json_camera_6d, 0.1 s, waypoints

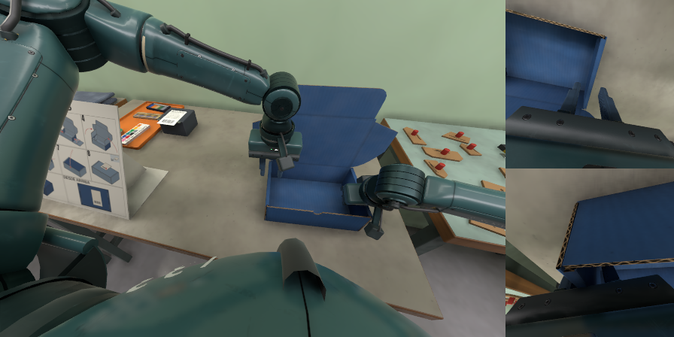R 296 93 495, 17 31 94, -98 2 18, 34. L 50 8 449, 1 62 78, -99 -9 9, 34. Base. Head 12 46. Camera 442, 0 -70 -72
{"right": {"position": [0.296, 0.093, 0.495], "rotation": [-0.040, 0.951, -0.306, -0.984, 0.016, 0.179], "gripper": 0.034}, "left": {"position": [0.050, 0.008, 0.449], "rotation": [-0.128, 0.779, -0.614, -0.992, -0.093, 0.089], "gripper": 0.034}, "base": [0.000, 0.000, 0.000], "head": [0.210, 0.804]}

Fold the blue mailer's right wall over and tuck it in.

{"right": {"position": [0.292, 0.059, 0.457], "rotation": [-0.111, 0.891, -0.441, -0.991, -0.063, 0.121], "gripper": 0.035}, "left": {"position": [0.050, 0.008, 0.450], "rotation": [-0.128, 0.778, -0.615, -0.992, -0.093, 0.088], "gripper": 0.034}, "base": [-0.001, 0.000, 0.000], "head": [0.206, 0.803]}
